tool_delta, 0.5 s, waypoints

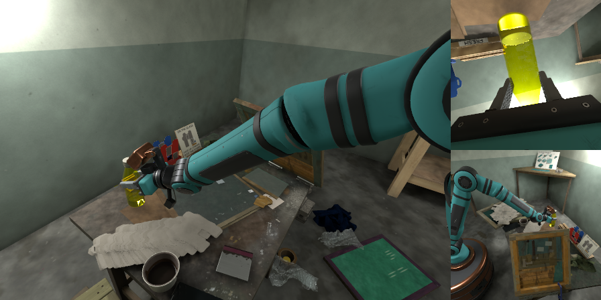R -275 459 550, -87 36 32, -35 0 -94, 49. Camera 569, 3 52 86, 100 -6 0

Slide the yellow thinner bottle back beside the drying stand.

R511478501500499500494
